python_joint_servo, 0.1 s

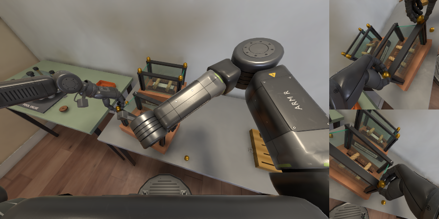R joints 99 3 -105 125 69 -104 147, 304 12 215, 0 1 -100, 91 -41 0, 16, tips 16 30 124, 22 64 126, 4 59 125, -13 55 121, -28 58 110. L joints 108 66 -120 111 106 -39 -23, 428 234 214, 0 -1 -100, -54 84 -1, 16, tips 18 -31 124, 21 -64 126, 4 -61 125, -12 -56 122, -28 -59 110. Torso joints 369. Base. Head 0 51. Camera 69 2 655, 62 0 -78, 0 -100 0
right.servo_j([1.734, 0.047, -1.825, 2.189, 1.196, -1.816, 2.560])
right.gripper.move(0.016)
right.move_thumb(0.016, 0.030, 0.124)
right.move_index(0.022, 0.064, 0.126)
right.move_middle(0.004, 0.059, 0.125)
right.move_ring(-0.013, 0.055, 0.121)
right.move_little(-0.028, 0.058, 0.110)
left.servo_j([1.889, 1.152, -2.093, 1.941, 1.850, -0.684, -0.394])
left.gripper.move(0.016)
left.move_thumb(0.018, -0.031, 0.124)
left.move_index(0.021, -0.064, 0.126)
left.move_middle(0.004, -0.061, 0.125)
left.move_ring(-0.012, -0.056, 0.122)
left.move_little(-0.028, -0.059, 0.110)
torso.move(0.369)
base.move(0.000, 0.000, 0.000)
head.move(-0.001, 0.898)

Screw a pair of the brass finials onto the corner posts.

right.servo_j([1.752, -0.011, -1.830, 2.102, 1.338, -1.851, 2.744])
right.gripper.move(0.001)
right.move_thumb(0.019, 0.050, 0.118)
right.move_index(0.020, 0.049, 0.121)
right.move_middle(0.004, 0.056, 0.124)
left.servo_j([1.828, 1.125, -2.022, 1.853, 2.048, -0.787, -0.731])
left.gripper.move(0.001)
left.move_thumb(0.010, -0.052, 0.116)
left.move_index(0.020, -0.047, 0.120)
left.move_middle(0.005, -0.057, 0.123)
left.move_ring(-0.013, -0.056, 0.122)
head.move(0.000, 0.897)
